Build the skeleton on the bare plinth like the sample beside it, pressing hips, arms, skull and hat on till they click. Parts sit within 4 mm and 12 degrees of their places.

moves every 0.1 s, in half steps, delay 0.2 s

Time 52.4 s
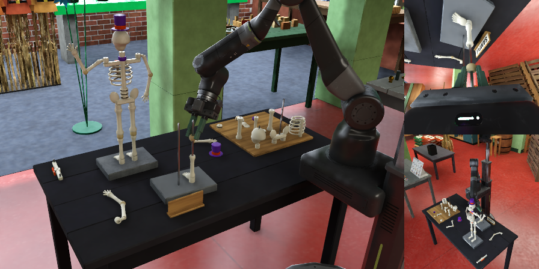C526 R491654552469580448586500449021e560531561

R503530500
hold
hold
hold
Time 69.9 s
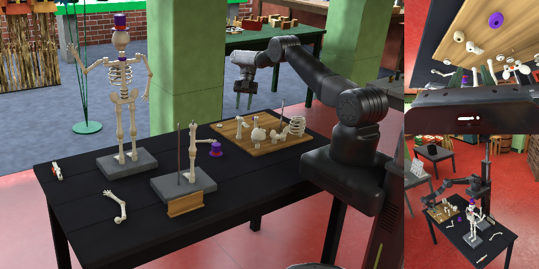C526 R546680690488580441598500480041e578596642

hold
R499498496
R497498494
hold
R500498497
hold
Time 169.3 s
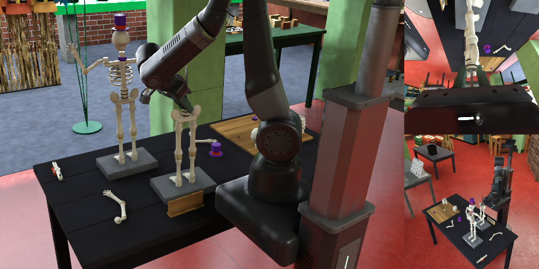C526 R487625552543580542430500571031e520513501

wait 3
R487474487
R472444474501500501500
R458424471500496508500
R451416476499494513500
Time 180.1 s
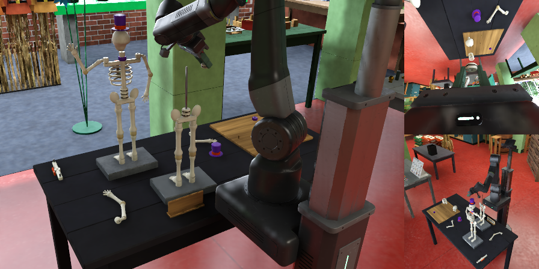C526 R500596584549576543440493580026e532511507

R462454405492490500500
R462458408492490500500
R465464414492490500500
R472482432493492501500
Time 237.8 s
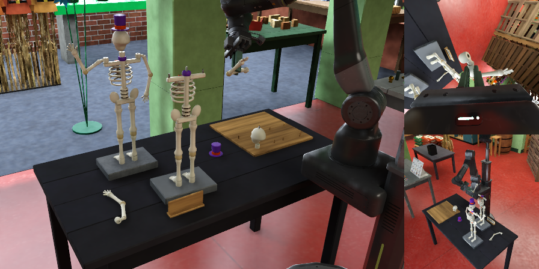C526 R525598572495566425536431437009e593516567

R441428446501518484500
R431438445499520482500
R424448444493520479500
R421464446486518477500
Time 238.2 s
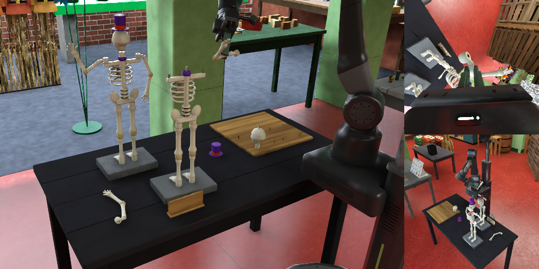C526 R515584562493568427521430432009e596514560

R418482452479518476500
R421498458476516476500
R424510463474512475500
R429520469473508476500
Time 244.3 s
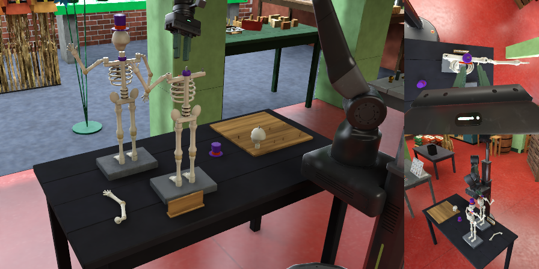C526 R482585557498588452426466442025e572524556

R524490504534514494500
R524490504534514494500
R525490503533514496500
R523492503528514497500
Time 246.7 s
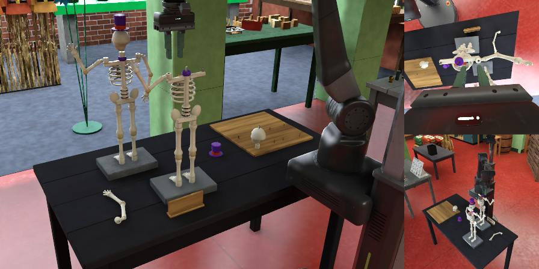C526 R475582545500600500413500451025e569518535

hold
hold
hold
hold
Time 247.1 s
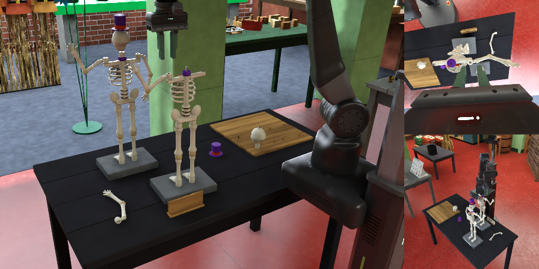C526 R472581543500600499413500451025e564517531

hold
hold
R507498504500500500475
R510498507
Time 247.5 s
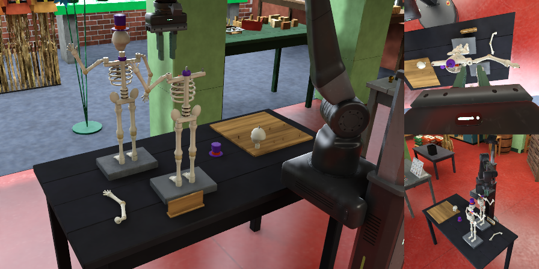C526 R472582542500600500413500451025e563518531

hold
hold
hold
R503498500
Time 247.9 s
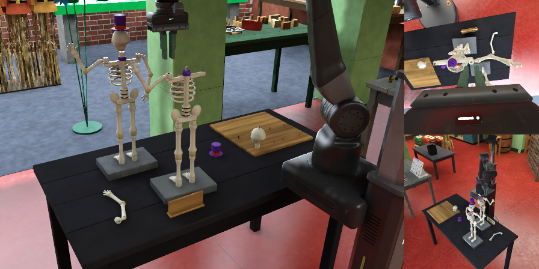C526 R473581543500600500413500451002e564517531

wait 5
R506498500
hold
hold
hold
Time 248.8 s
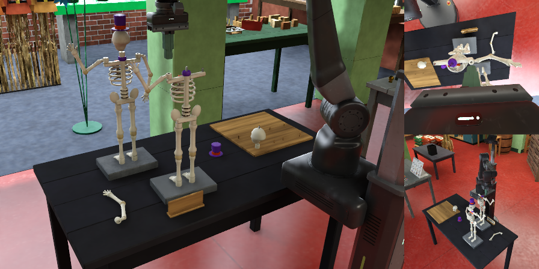C526 R473581543500600500413500451000e564517531

R501518501504500493500
R501536501510502485500
R500542500510502485500
R501536501509500489500
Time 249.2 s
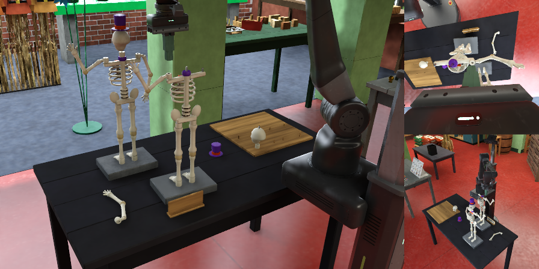C526 R473584543504600502413504451000e563518531

R506530503504500493500
R504528501501500496500
R503522500
R501514501
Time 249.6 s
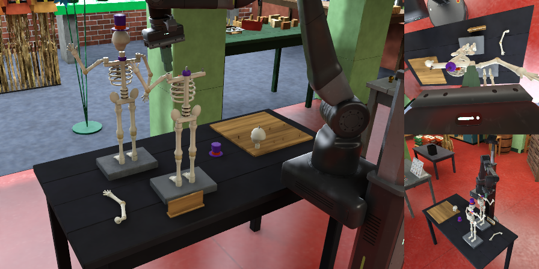C526 R473592543512599507413514452000e557520530

hold
hold
hold
R504510501
R504516501
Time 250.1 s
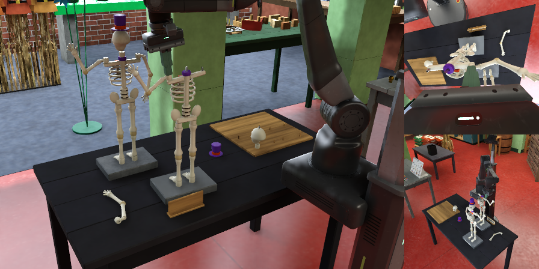C526 R473594543512599507414514452000e556521529

R503522503500500497500
R504528504
R504530504
R506534506
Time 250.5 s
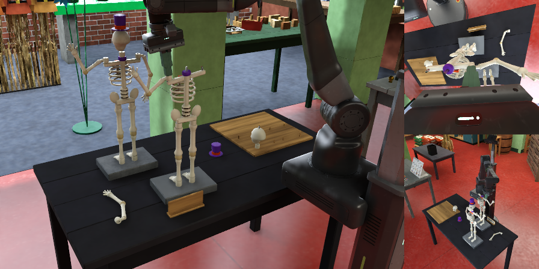C526 R473594543512599507414514452000e556521529

R506540506
R506542506
R506542509499500496500
hold
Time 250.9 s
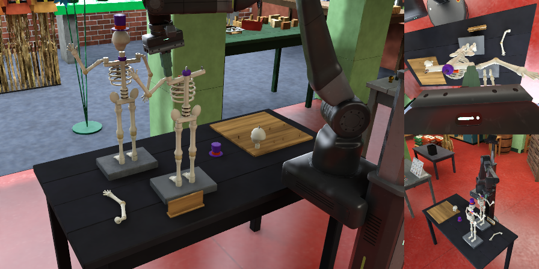C526 R472595543512599507414514452000e556521529

hold
R506540506
R506532503
R504520501499500501500
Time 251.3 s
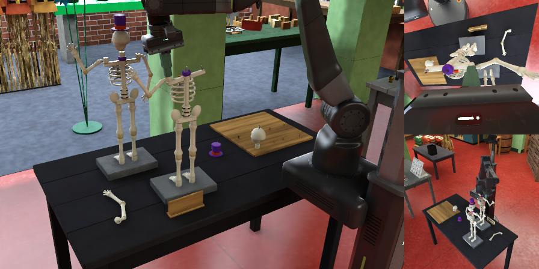C526 R472595543513599508414515452000e555522529

R504508501
R504500499
R504498499
hold
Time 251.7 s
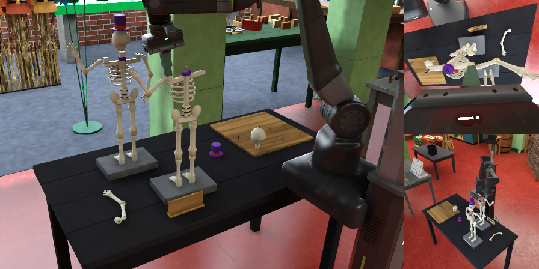C526 R472595543512599508414515452000e556521529

hold
hold
R504494501
R504488501
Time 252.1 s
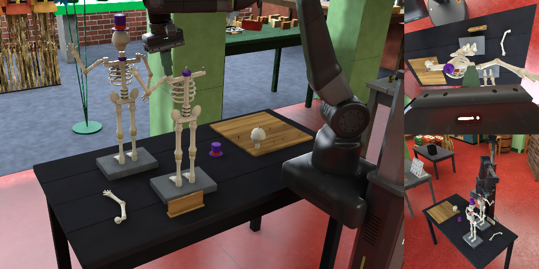C526 R473594543513599507414514452000e556521529

R504490501
hold
hold
hold
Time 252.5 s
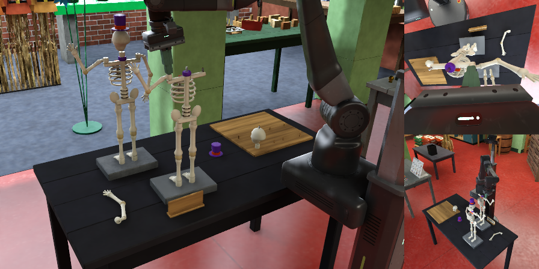C526 R473593543513599507414514452000e557521530

R499468499
R496440493
R499450473504494499500
R502482453509488497500
R507522435511482495500
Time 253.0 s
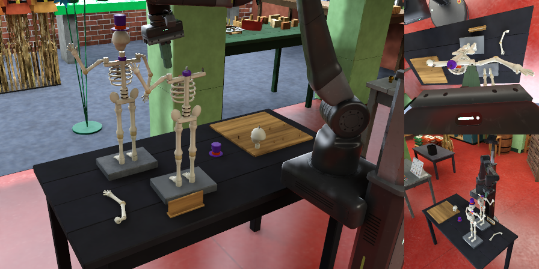C526 R472586543512599507414514452000e557521529

R510552427514478492500
R508572428516480493500
R501582438514484497510
R491590453515488504508
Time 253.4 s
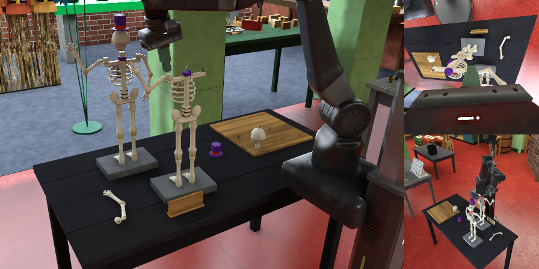C526 R473589530515597517421522443000e556522523

R482596470515492513510
R473602484515496519500
R469602497514498523515
R463602505512500527500
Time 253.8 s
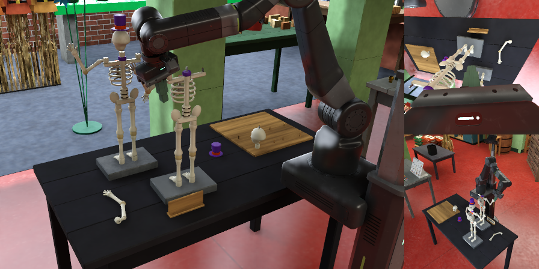C526 R471608519510595529426527439000e552525515

R462600512512502530506
R462598515511504531500
R460598516509504533505
R459598518509502533500
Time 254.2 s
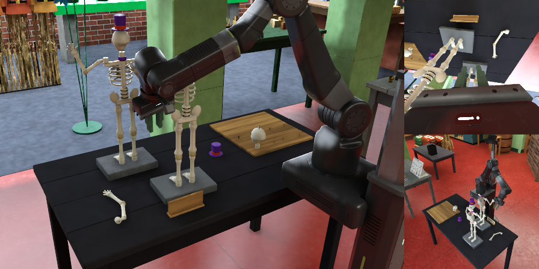C526 R463630520493592539421519441021e545531510

R457598519509502530505
R454596519508500528500
R450594518509496527503
R449592516508492523500
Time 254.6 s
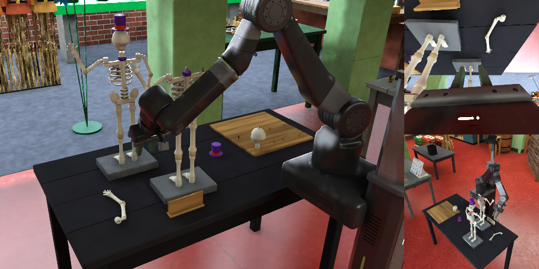C526 R454652523475585546417506444031e535540507

R445590518508488517500
R440584519508484511500
R439574517508480506500
R446556513506482500500
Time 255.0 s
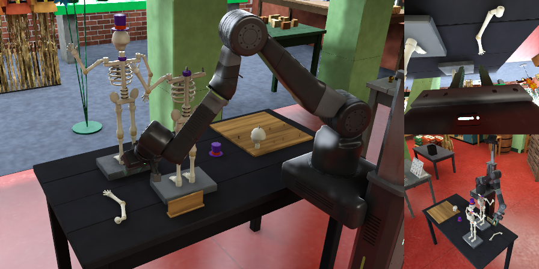C526 R443672526460577550420497440034e521555507

R459536509504484499503
R477516505503490500500
hold
hold
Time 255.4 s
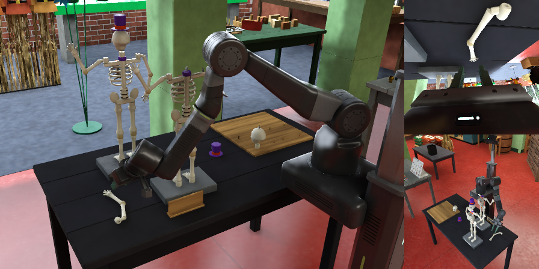C526 R433684528453574548428499431034e513568510

R501498501500500500500
R501498501
hold
hold
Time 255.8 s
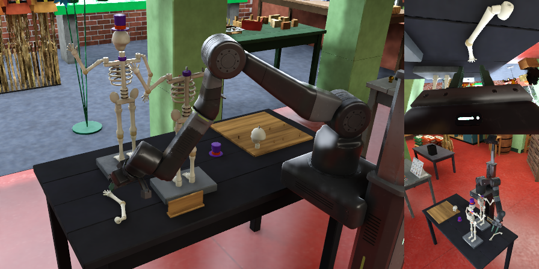C526 R431686528452574547430500429037e512569510

hold
R503520500
R503544500
R501554501
R501548501
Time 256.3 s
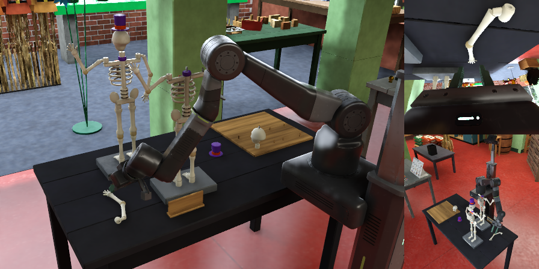C526 R431689528452574547430500429037e511570510

R503542500
R503534500500498500500
R501518499
hold
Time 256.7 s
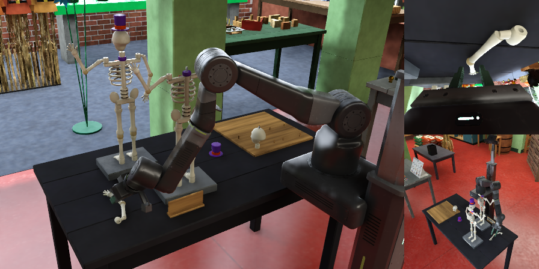C526 R431699528452574547430500429037e508579510

hold
R501498501500500500463
R501498501
hold
hold
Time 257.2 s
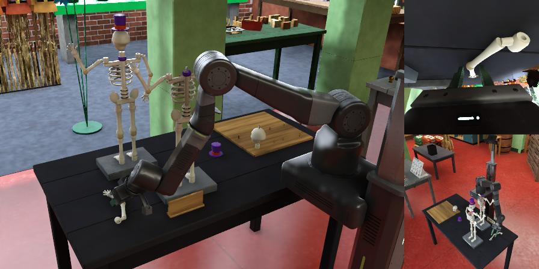C526 R431701528452574547430500428037e507581510

R503498500
hold
hold
hold
R507470499497500500500
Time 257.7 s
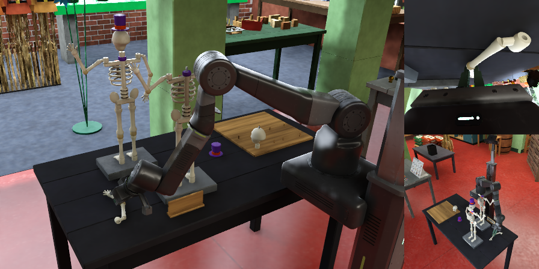C526 R431701528452574547430500428009e507581510

R517442497494500497500
R540428492485502493500
R562430487475502488500
R577426484470502487500
R581424483469502483500
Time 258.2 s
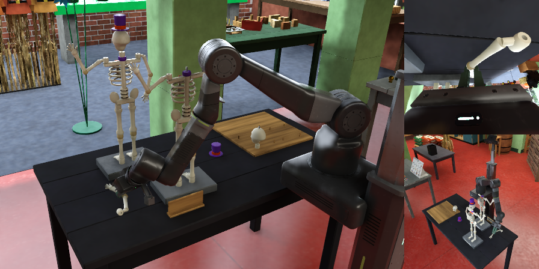C526 R435691528454578543430498429009e511570511

R582422481469502483500
R584422480469502483500
R585422481469502483500
R585422481468502481500
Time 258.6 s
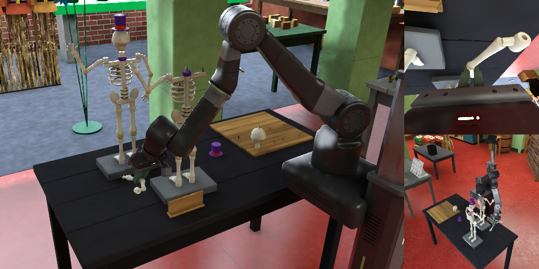C526 R449677524462589527429491430009e525548513

R585422481468502481500
R585422481468502481500
R586420486466502483500
R589420494466502483500
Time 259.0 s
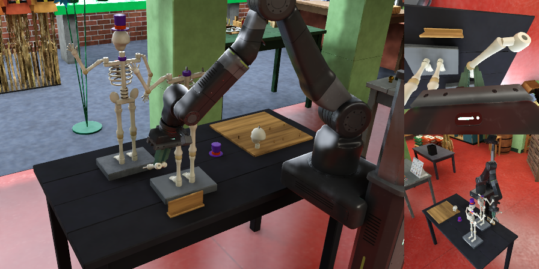C526 R468659520474597504426483435009e542531517

R590424504466502485500
R589426511468502487500
R589428523468500487500
R589432531468500490500
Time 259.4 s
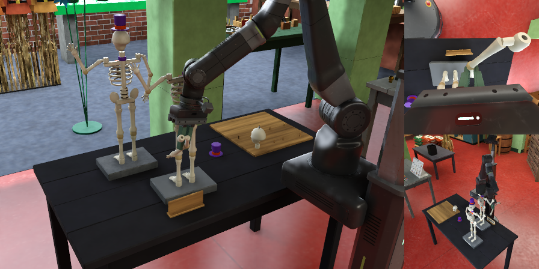C526 R487642519485597481423476441009e561519525

R587438541469502494500
R584440547470502495500
R583442554469500494500
R577444562470500492500
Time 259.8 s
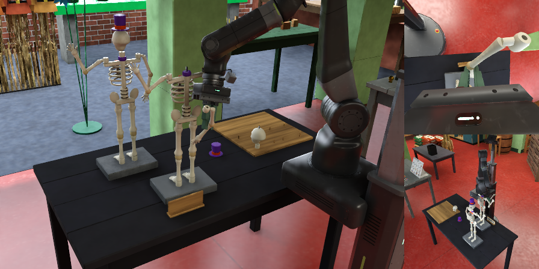C526 R503630524490592461421469447009e579512534

R563444573472498488500
R545444581472496483500
R509454586475494474500
R472466586481490469500
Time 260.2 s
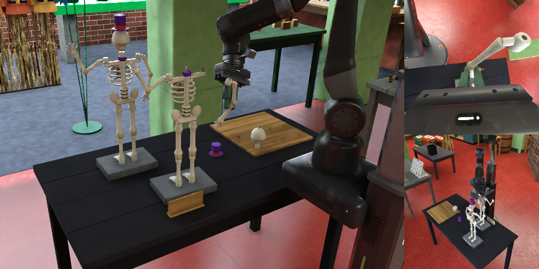C526 R521616538494580441419462456009e589510539

R442478578489486466500
R434486567493488467500
R447502549495490474500
R464514532496494484500
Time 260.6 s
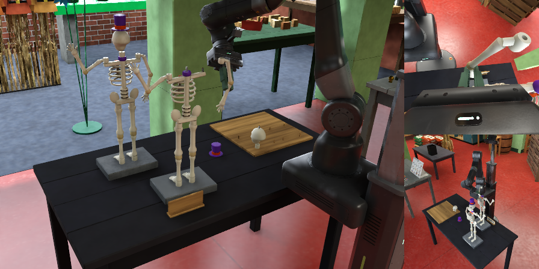C526 R517608555514571430415473455009e573515550

R484512515499498493500
R499504504500500497500
hold
hold
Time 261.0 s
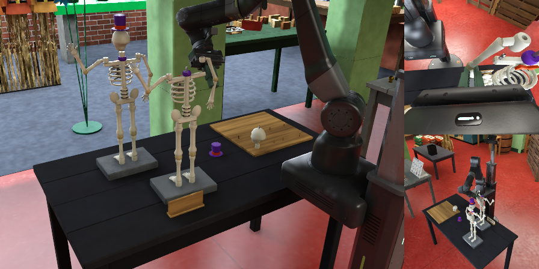C526 R508609562526566430414483452009e558523557

R501510501501500501500
R504520501501500504500
R504522499
R504516499499500504500
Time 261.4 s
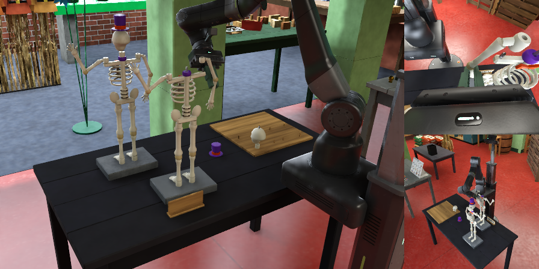C526 R508610563526566430414483452009e558523557

R501510499499500504500
R499506499497500506500
R500504497498500507500
R500504497497500506500
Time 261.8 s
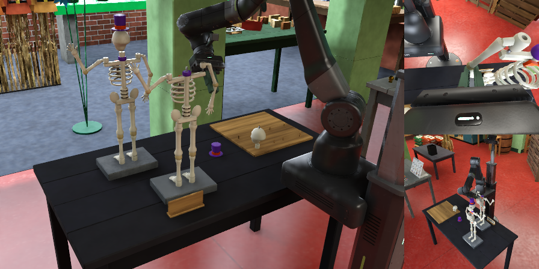C526 R508614563524567429415480452009e557524558

R500504497497500506500
R499504499497500506500
R500504497497500506500
R500504497497502506500
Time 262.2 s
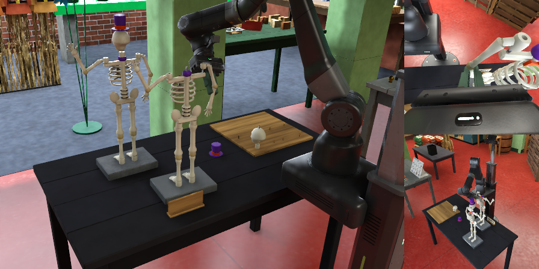C526 R507616562522566428416476452009e557524558

R500504497497502506500
R500506497497500506500
R500506497497500506500
R500508497499500504500
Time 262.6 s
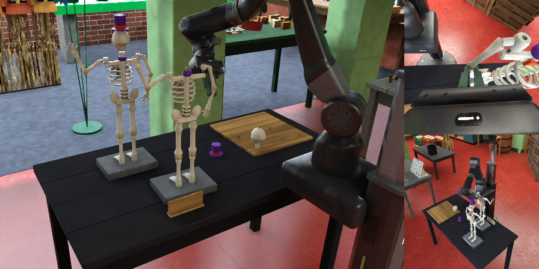C526 R507617562518565426416471454009e557524559

R500510497500500503500
R500514497
R501512499
hold
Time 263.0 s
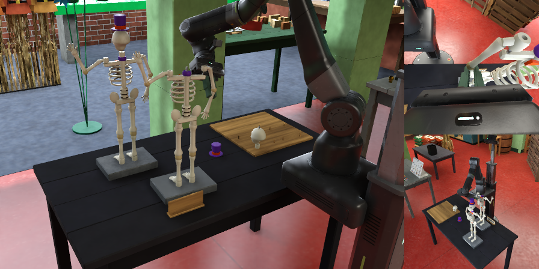C526 R506618562516564425417467454009e556525560

hold
R504494501504500493500
R508480503509500489500
R508470503510500487500
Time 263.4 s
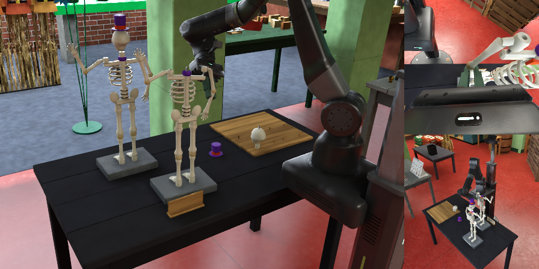C526 R506619562516564425418466454009e556525560

R510466502509500486500
R510466502507500487500
R508468503504500490500
R507480502503498494500
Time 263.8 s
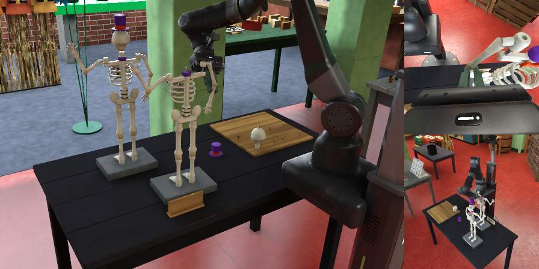C526 R507613562522567429415478453009e558523558

hold
hold
hold
R503508500
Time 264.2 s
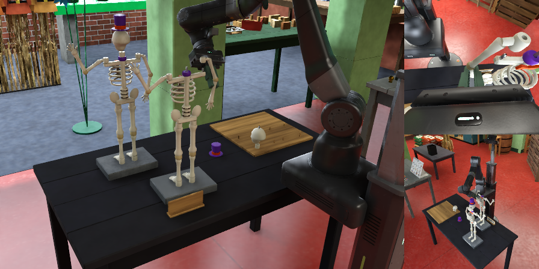C526 R508610563525567430414482452009e559522556

R506518500499500499500
R504520499
R501516499499500501500
R500510497499500504500
R500506497498500507500
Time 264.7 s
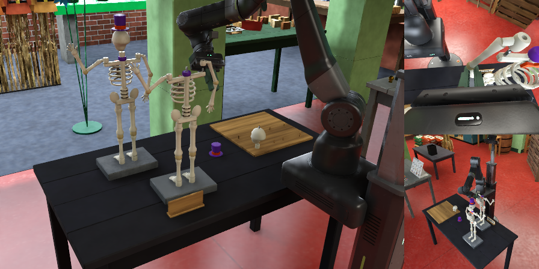C526 R508613563526566430414482452009e557523557

R500504497498500507500
R501504499497500506500
R499506499497500506500
R499506499497500506500
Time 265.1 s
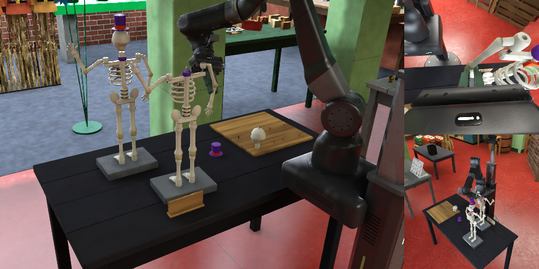C526 R508615562523567429415478452009e557524558

R500504497497500506500
R500504497497500506500
R500504497497500506500
R500504497497500506500
